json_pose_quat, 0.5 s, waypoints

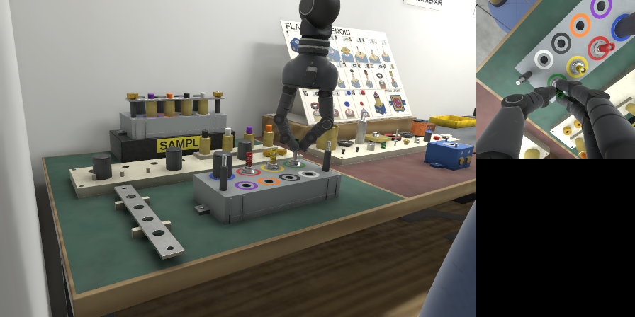R 587 -102 104, 3 3 -100, 71 71 5, 0, tips 0 -10 176, 15 10 178, -15 12 179. Base. Camera 55 386 268, 81 -51 -28, -52 -85 4
{"arm": {"position": [0.587, -0.102, 0.104], "rotation": [0.009, 0.383, 0.923, 0.022], "gripper": 0.000, "thumb": [0.000, -0.010, 0.176], "index": [0.015, 0.010, 0.178], "middle": [-0.015, 0.012, 0.179]}, "base": [0.000, 0.000, 0.000]}

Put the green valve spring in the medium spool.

{"arm": {"position": [0.587, -0.103, 0.092], "thumb": [0.000, -0.006, 0.175], "index": [0.015, 0.008, 0.178], "middle": [-0.015, 0.008, 0.178]}}
